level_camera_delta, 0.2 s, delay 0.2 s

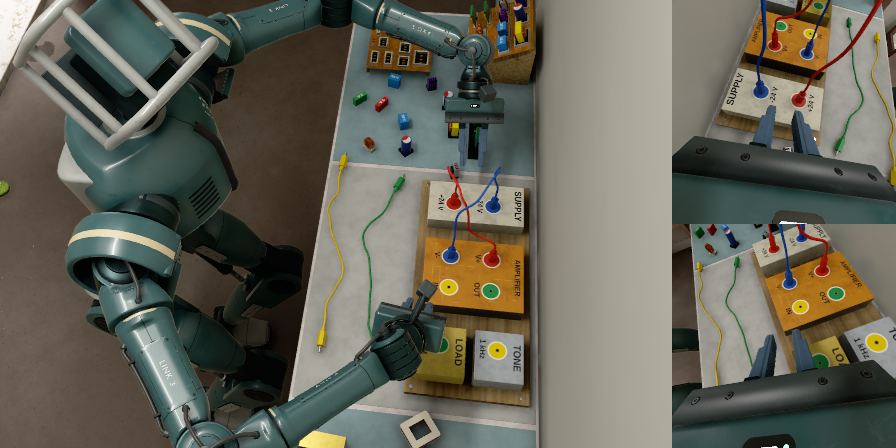R 85 1156 538, 23 69 68, 95 -2 -30, 24. L 208 1158 853, -4 70 -71, -99 5 10, 24. Base. Camera 2070, -4 85 52, 100 5 0

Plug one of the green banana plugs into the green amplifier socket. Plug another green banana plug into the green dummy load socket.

R471504473465495507500 L463493507534507492500
